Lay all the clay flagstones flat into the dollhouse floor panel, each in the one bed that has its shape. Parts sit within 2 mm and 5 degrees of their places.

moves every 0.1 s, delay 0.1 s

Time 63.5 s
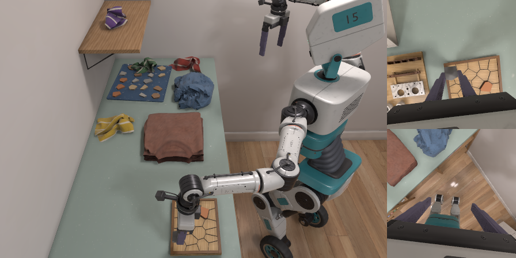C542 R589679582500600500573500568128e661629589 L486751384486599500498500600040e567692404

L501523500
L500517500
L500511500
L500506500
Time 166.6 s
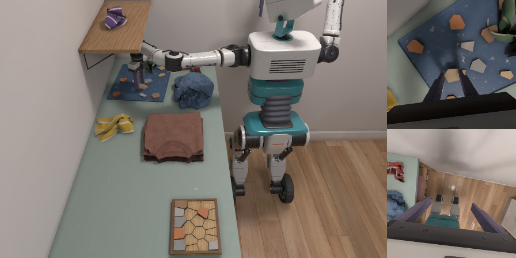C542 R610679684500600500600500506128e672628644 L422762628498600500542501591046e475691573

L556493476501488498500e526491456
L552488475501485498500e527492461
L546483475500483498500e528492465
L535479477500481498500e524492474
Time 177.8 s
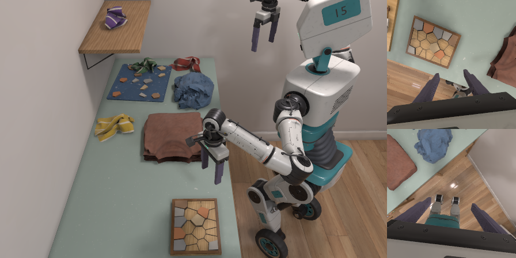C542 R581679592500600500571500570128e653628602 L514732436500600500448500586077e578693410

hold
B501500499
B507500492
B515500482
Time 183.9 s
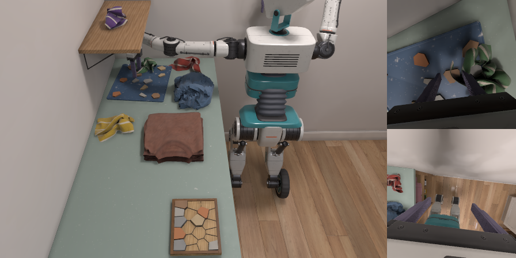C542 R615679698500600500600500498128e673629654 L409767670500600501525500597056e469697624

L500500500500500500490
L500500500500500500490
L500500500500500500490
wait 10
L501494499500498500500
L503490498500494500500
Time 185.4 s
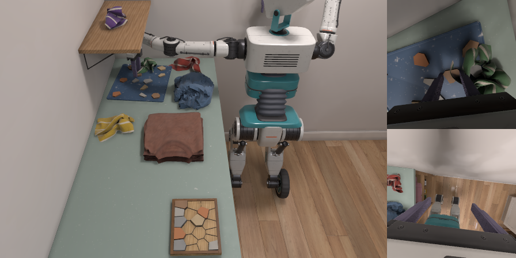C542 R615679698500600500600500498128e673629654 L409767670500600501524500597051e469697624

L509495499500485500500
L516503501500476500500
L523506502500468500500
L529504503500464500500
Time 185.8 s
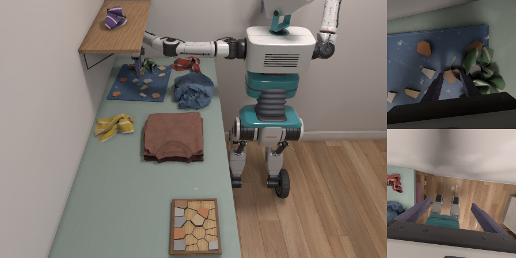C542 R615679698500600500600500498128e673629654 L414766670499600500497500600052e468695619

L532500503500463499490
L534497502501462499490e502496479
L536492499501462499490e503495478
L538486496500462499500e504494478
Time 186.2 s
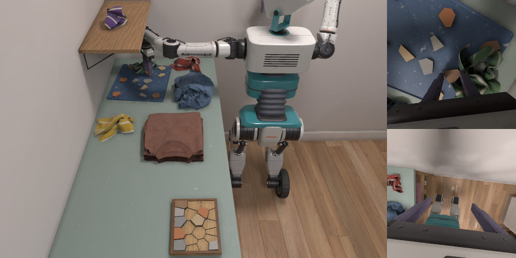C542 R615679698500600500600500498128e673629654 L428765671499600500444499583051e469692609

L540477490500462499500e506494474
L540470485500463499500
L537464479500468499500
L533461474500473499500
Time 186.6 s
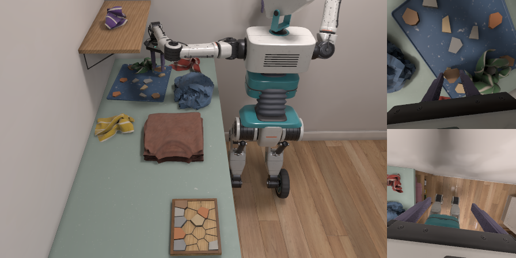C542 R615679698500600500600500498128e673629654 L446755666498600500409499541051e472689597

L529460471500479498500
L524461471500485498500e515483474
L518466475499491499500e516474479
L514472479499495499500e517471483
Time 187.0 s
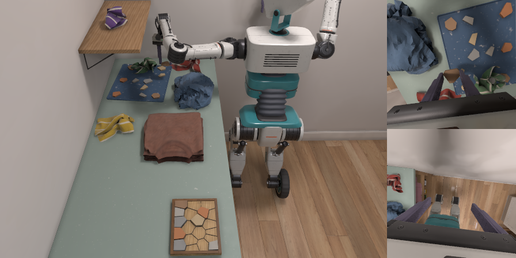C542 R615679698500600500600500498128e673629654 L457738654499600500401499514051e478684584

L509479485e515475487
L506485490e510485492
L503492495
L501498498500500500500
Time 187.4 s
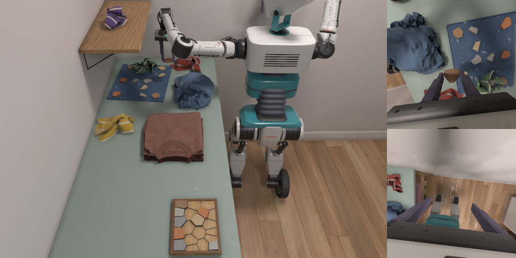C542 R615679698500600500600500498128e673628654 L461730648500600500401500511051e484674578

hold
hold
B499500501
B495500506
B488500515
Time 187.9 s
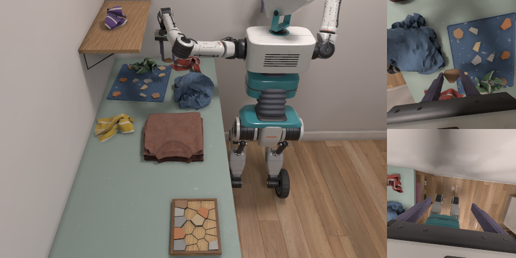C542 R615679698500600500600500499128e673629654 L461730648500600500401500511051e485674577

B479499526
L499499498 B471499537
B464499547
R499500499 L500500498 B457498555
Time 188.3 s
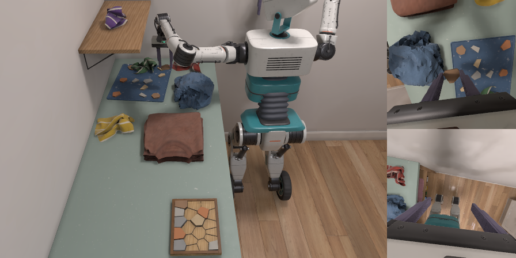C542 R607679689500600500600500508128e670629650 L458730624500600500400500502051e487674560

B451497562
B446497568
R500499499 L500499499 B443496573
L500500499500499500500 B441496577
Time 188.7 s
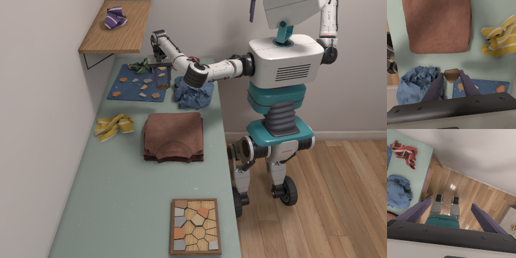C542 R592679665500600500596500527128e662629641 L459730573500600500402500482051e500674518

B439495579
B439495578
B440496576
B443496573
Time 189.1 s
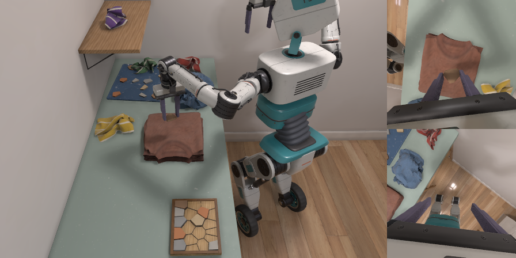C542 R581679633500600500587500549128e655629626 L474730512500600500409500459051e526674469

B447496569
L500499501 B452497563
B457498556
B463499547
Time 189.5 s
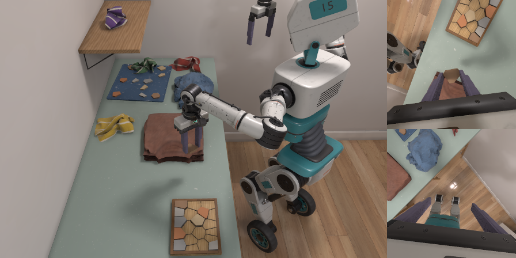C542 R578679605500600500575500566128e651629612 L498730465500600500419500441051e559674432

B471499538
B479499528
R500501502 L499500502 B487500517
R500501502 L498500503499501500500
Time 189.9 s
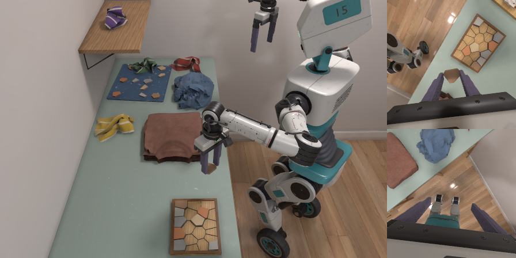C542 R579679590500600500568500573128e651629604 L514730442500600500426500433051e581674414

hold
L499500501
hold
hold
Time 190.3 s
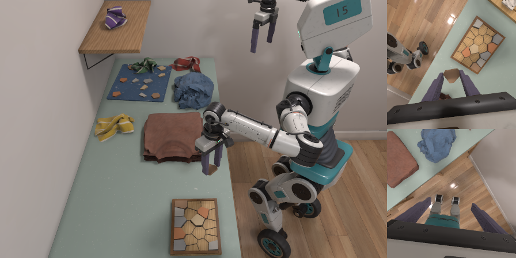C542 R579679590500600500568500574128e651629604 L514730442500600499426499433051e582674412

hold
hold
L496504494
L490509487
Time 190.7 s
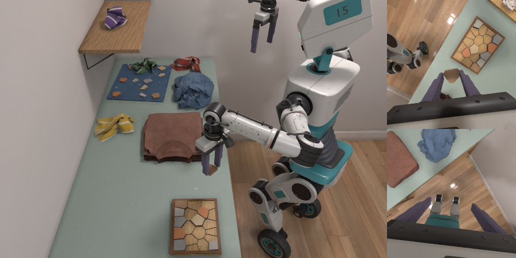C542 R579679590500600500568500574128e651629604 L514730441500600499426499433051e582674412

L484514480
L481519475
L477523469
L474527466500499501500
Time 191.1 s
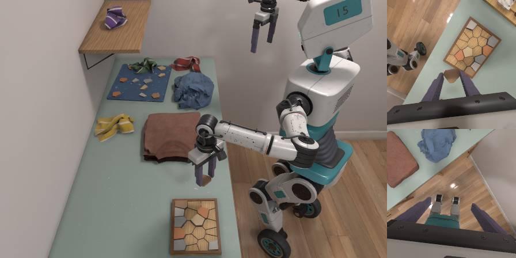C542 R579679590500600500568500574128e651629604 L507737432500600500426500433051e580675412

L474531467
L477532471499499501500
L484532479
L490530486
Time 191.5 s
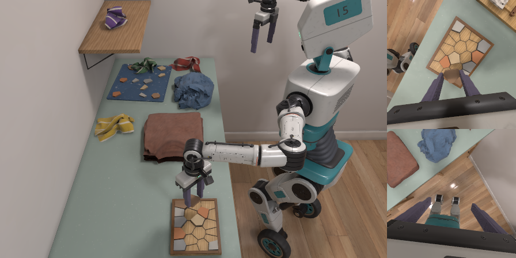C542 R579679590500600500568500574128e651629604 L497750419500600500427500432051e572679413

L495525493
L498519498500500500500
L499512500
L499507500
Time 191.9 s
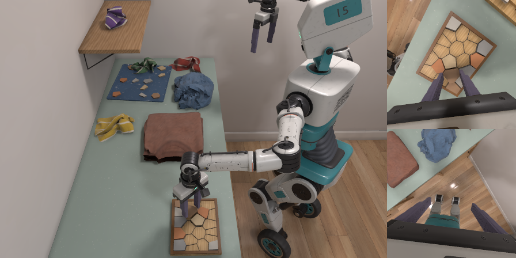C542 R579679590500600500568500574128e651629604 L495761416500600500427500432051e569682413

L500504500
hold
hold
hold
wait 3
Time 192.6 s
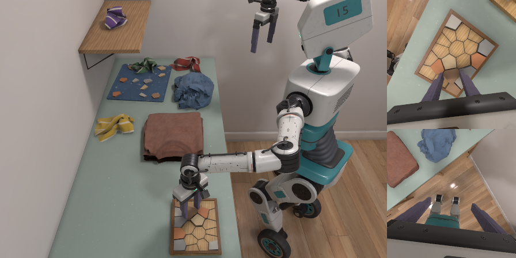C542 R579679590500600500568500574128e651629604 L495762416500600500427500432051e569682413

hold
hold
hold
L499500501
hold
L500500500
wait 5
L500502501
L500503502
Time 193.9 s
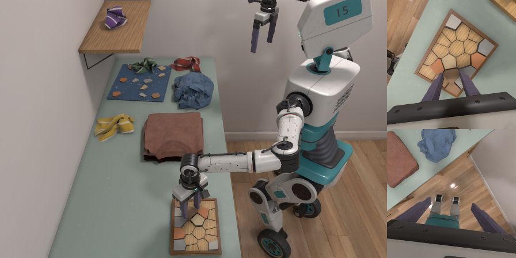C542 R579679590500600500568500574128e651629604 L494762416500600500427500432051e568682413

L500504502
L500505500
hold
L500501500
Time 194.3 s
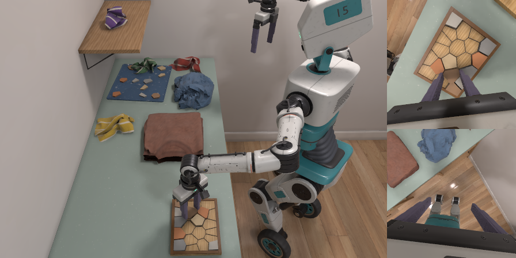C542 R579679590500600500568500574128e651629604 L494764416500600500427500432051e568682413

L500501500
hold
hold
hold
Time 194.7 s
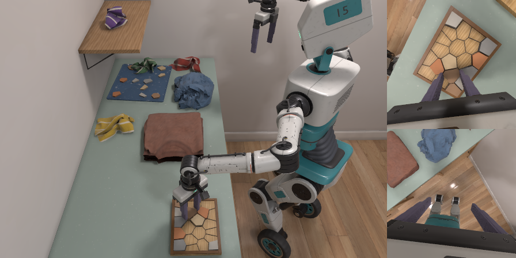C542 R579679590500600500568500574128e651629604 L494764416500600500427500432051e568682413

hold
L500500500500500500510
L500500500500500500506
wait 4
L500499500
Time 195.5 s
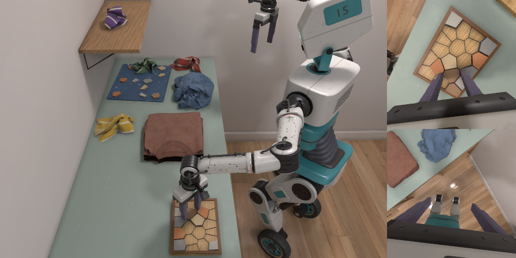C542 R579679590500600500568500574128e651629604 L494764416500600500427500432057e568682413

L500497500
L500496500500500500470
hold
hold
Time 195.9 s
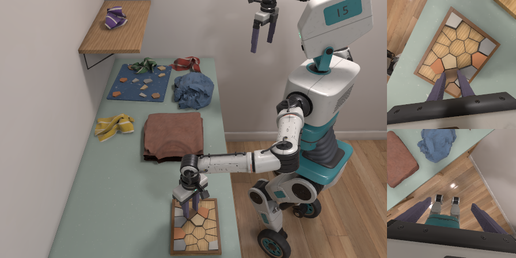C542 R579679590500600500568500574128e651629604 L494763416500600500427500432027e568682413

hold
L500501500
L500503500
L500503500
L500503500
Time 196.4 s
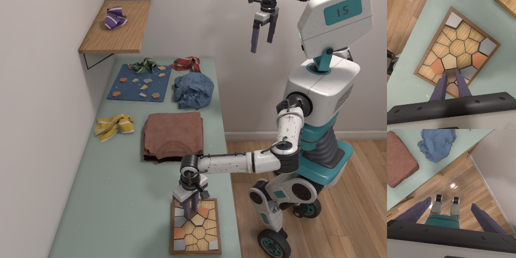C542 R579679590500600500568500574128e651629604 L494764416500600500427500432027e568682413

hold
hold
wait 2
L501491501500503500500e502501499
L503482502500506500522e506500498
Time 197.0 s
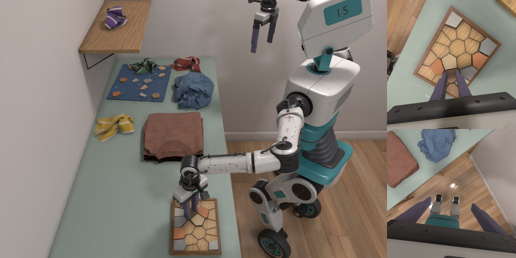C542 R579679590500600500568500574128e651629604 L495764416500600500426500433027e568682413

L506480503500515500500
L508483504500526500500
L508486504500533500500
L508488505500537500500
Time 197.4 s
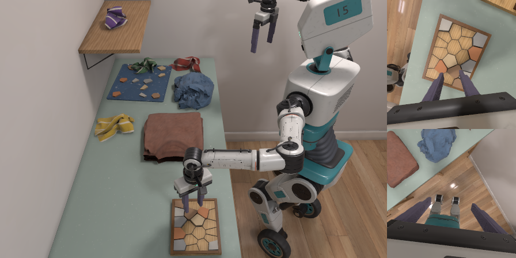C542 R579679590500600500568500574128e651628604 L497756418499600500410499457049e571682412

L509489506500538499500
L509490505500538499500
L509492505500538499500e507503498
L509493505501538500500e509506497
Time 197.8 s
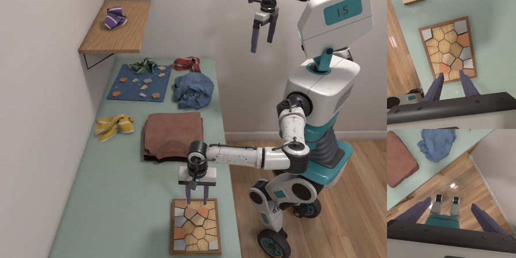C542 R579679590500600500568500574128e651629604 L501751420500600500401500513049e575681412

L509493505501538500500
L509492505500538500500
L509493505500538499500
L508493505500539499500
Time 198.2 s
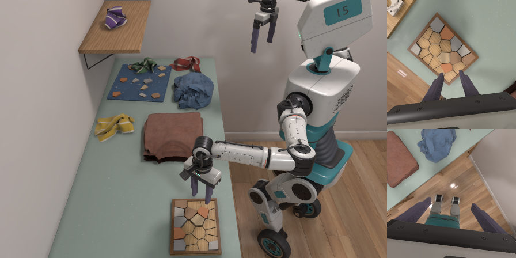C542 R579679590500600500568500574128e651629604 L505748422500600500424500565049e579682411

L508494505500539500500
L509494505500538500500
L509494505500538500500
L509494506500538500500e506507498
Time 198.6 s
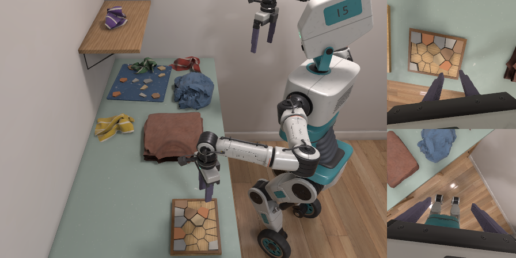C542 R579679590500600500568500574128e651629604 L509745425500600500473500596049e582683410

L509494505500538499500
L508494504500538499500
L508494505500538500500
L509494505500538500500
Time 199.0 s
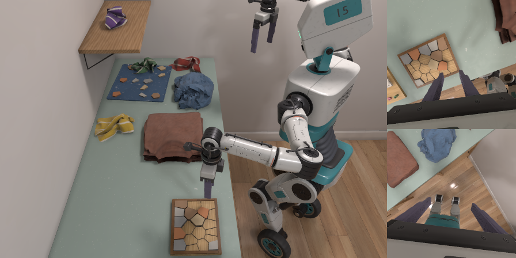C542 R579679590500600500568500574128e651629604 L512743427500600500530500595049e584685409

L509494505500539500500
L509494505500539500500
L509494505500538499500e503506499
L509494505500538499500e502507499
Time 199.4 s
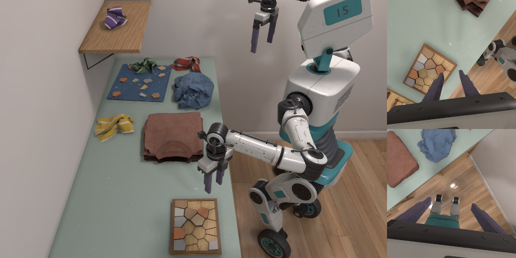C542 R579679590500600500568500574128e651629604 L516740429500600500578500563049e587685409

L509494506501538500500e505506499
L509494506501538500500e507503499
L510494505500538500500e507493501
L509494505500538500500e507492501
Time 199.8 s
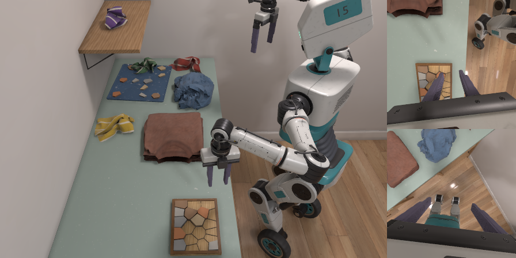C542 R579679590500600500568500574128e651629604 L520737432500600500600500510049e589688409

L509494506500538500500
L510494506500538500500
L511493506500539500500
L511493506500538500500e507496501
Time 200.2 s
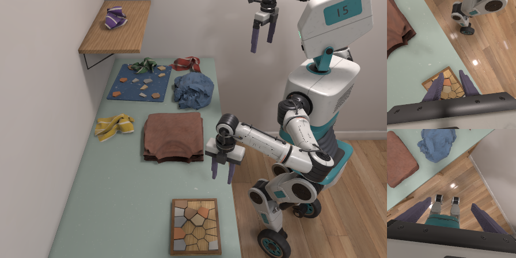C542 R579679590500600500568500574128e651628604 L525735434500600500589500454049e592687409

L512493507500537499500e508493501
L512492507500535499500
L512492507501530500500
L512493506501523500500
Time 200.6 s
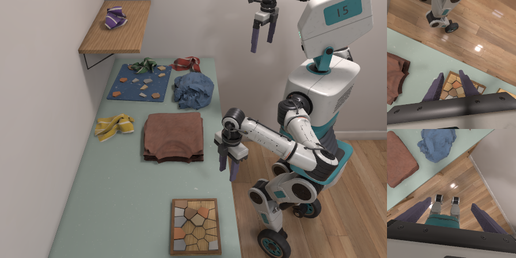C542 R579679590500600500568500574128e651629604 L530731437500600500552500414049e595686409

L512493506500516500500
L510493506500510500500
L506496504
L502499501500501499500
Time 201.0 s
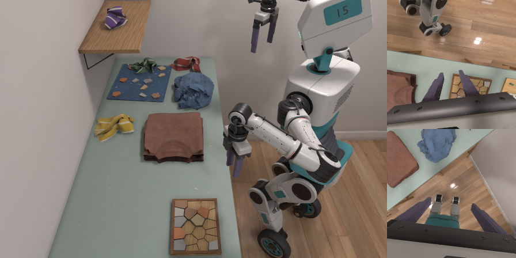C542 R579679590500600500568500574128e651629604 L534728439500600500532500405049e598688409

hold
hold
hold
B503500495
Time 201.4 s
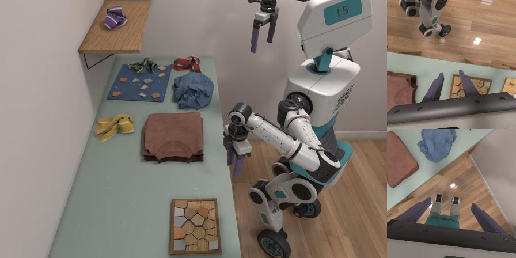C542 R579679590500600500568500574128e651629604 L535728440500600500531500405049e597688409

B507500487
B511500477
L499500502 B515499468
B520499460
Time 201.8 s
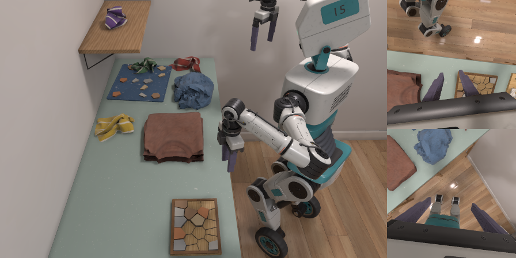C542 R580679595500600500571500570128e652629605 L528728447500600500527500404049e591688412

B524499452
R500501501 B527499445
R501500501 B530498438
B533498432
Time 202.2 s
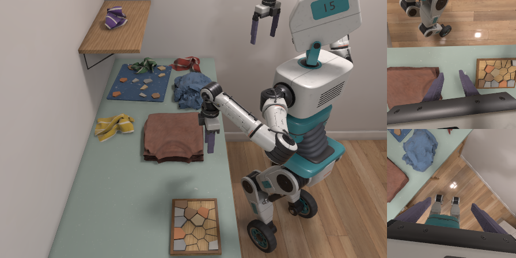C542 R585679612500600500581500558128e657629610 L511728474500600500512500401049e569687428

L500500501 B535498428
B537498424
L500500501 B538497421
L500499501 B539497420
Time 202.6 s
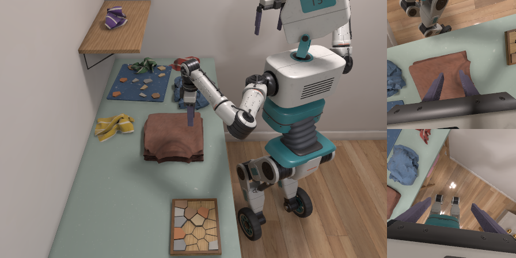C542 R596679634500600500592500539128e666629616 L493728516501600500489500401049e540687458

B540497419
B539497420
B538497422
B537497424
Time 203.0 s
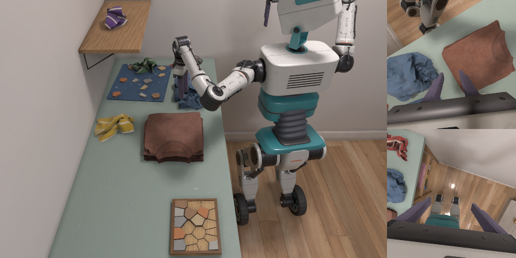C542 R614679656500600500599500515128e677629621 L485728567501600499465500406049e516687498

B535498428
B532498433
L500500499 B530498439
B527499445
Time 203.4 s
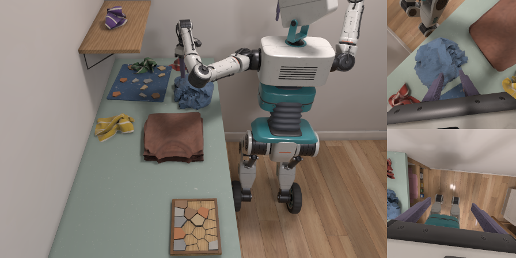C542 R633679670500600500600500494128e688629622 L488728610500600499446500416049e504687538

B523499453
B519499461
L500500498 B514499470
R499500500 B510500479
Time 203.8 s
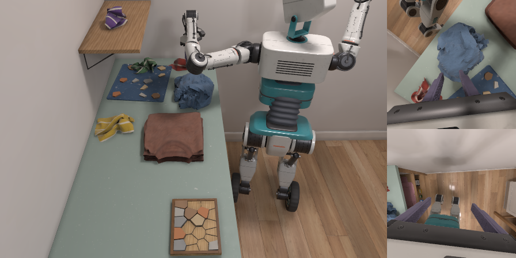C542 R647679677500600500598500480128e696629622 L495728637500600499435499424049e501687566

B506500488
L499500499
hold
hold
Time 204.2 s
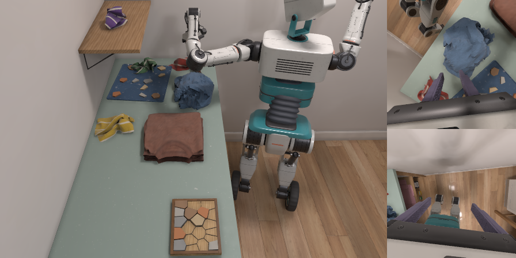C542 R650679678500600500597500477128e698629622 L497728643500600499433500426049e501687573

hold
hold
L490500500500499500500
L478499500500496500500
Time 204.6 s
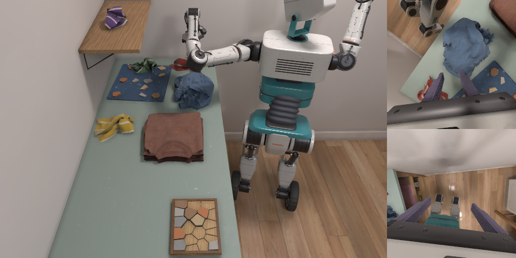C542 R650679678500600500597500477128e697629622 L497728643500600500433500426049e501687573

L466500500500487500500
L459501501500477500500
L459503501500469501500
L463505500500464501500
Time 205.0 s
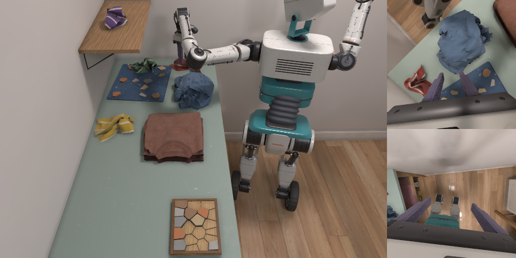C542 R650679678500600500597500477128e697629622 L482728643501600500454500411049e501686574

L469507500500462501500
L474508500500461501500
L477509501500461501500
L480510500500461501500
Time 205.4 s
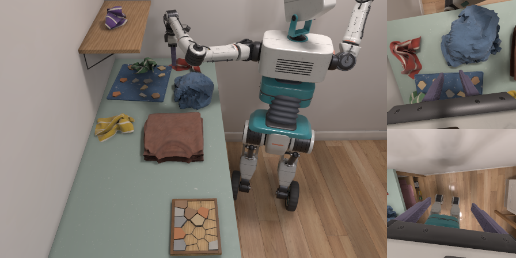C542 R650679678500600500597500477128e697629622 L469731643501600500510500400049e500683577

L482511500500461501500
L484511500500461501500e497501505
L485511500500462500500
L486511499500462500500
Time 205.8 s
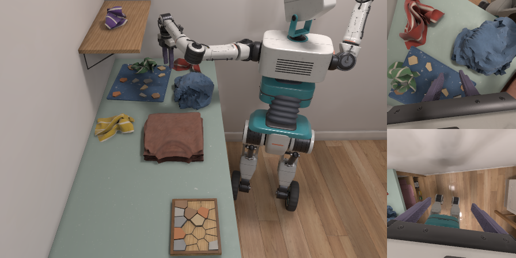C542 R650679678500600500597500477128e697629622 L461736643501600500564500423049e499682579

L487511498500461501500
L489512498500461501500
L490512499500461500500
L489512499500461500500
